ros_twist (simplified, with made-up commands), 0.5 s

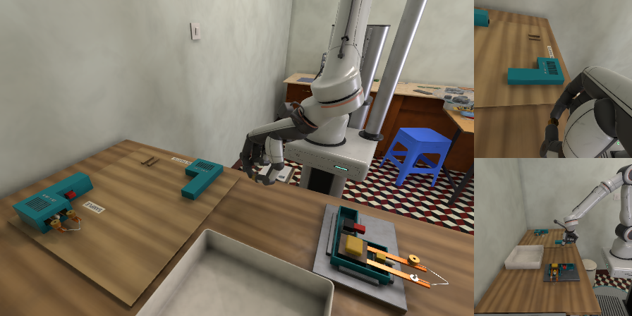R 498 -60 74, 31 -6 -95, -37 -93 -7, 2, tips 24 49 154, 26 82 157, 9 64 89, -15 61 79, -31 59 72. Base. Camera 925 174 433, -71 -48 -51, -57 82 0

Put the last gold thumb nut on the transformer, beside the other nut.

twist: {linear: {x: 0.067, y: 0.223, z: 0.026}, angular: {x: 0.00, y: -0.06, z: 0.46}}
gripper: {position: 0.000}
thumb: {thumb_x: 0.000, thumb_y: 0.000, thumb_z: 0.000}
index: {index_x: 0.000, index_y: 0.000, index_z: 0.000}
middle: {middle_x: 0.000, middle_y: 0.000, middle_z: 0.000}
ring: {ring_x: 0.000, ring_y: 0.000, ring_z: 0.000}
little: {little_x: 0.000, little_y: 0.000, little_z: 0.000}
cmd_vel: {linear: {x: 0.000, y: 0.000}, angular: {z: 0.000}}
